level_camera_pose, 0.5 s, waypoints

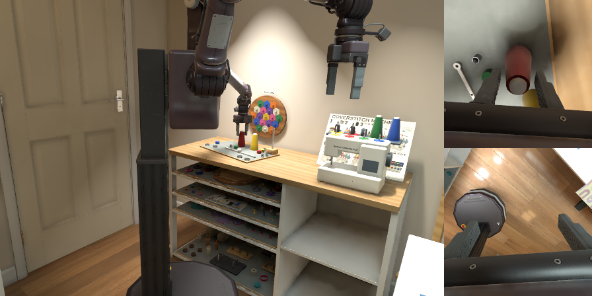R 310 50 793, 0 100 0, 15 0 -99, 110. L 139 398 1896, 0 100 0, 93 0 37, 47. Base. Camera 1251, 1 25 97, 100 -3 0
R578513448500600500515500401110 L535600724500600500593500537047 B500500500

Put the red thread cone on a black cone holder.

L535600724500600500593500537041
